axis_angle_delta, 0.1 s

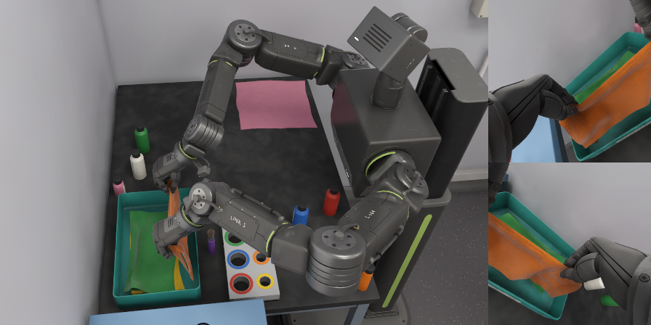R 576 32 142, 0 0 -100, 100 -1 0, 0, tips 13 31 106, 18 42 105, 6 42 106, -11 39 102, -24 40 92. L 577 200 142, 0 0 -100, -100 0 0, 0, tips 12 -34 105, 19 -43 106, 3 -40 107, -10 -38 102, -23 -40 91. Base. Camera 511 849 1107, -10 -67 -73, -99 12 3

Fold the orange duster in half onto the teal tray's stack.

right position: 0.1 -0.1 -1.3; rotation: 1.00 -0.08 0.02 0.2; gripper: 0.0; thumb: 0.5 4.1 -2.5; index: -0.3 -2.3 -1.3; middle: -0.2 -1.1 -0.6; ring: 0.0 0.0 0.0; little: 0.0 0.0 0.0
left position: 0.1 0.1 -1.3; rotation: 0.08 0.99 0.14 0.3; thumb: 0.6 -3.6 -2.3; index: -0.3 2.2 -1.2; middle: 0.2 1.3 -0.8; ring: 0.0 0.0 0.0; little: 0.0 0.0 0.0
base: 0.0 0.0 0.0
